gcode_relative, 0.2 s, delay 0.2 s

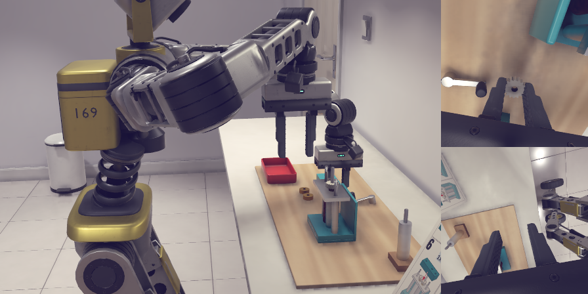R 317 -266 293, 0 0 -100, -100 0 0, 37. L 500 118 52, 0 0 -100, -100 1 0, 24. Base. Camera 140 -1178 581, 5 96 -29, 100 -6 -3

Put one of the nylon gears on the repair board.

T2 G91 G1 X0.0 Y0.5 Z-12.6 A0.0 B0.0 C0.0 S1.5
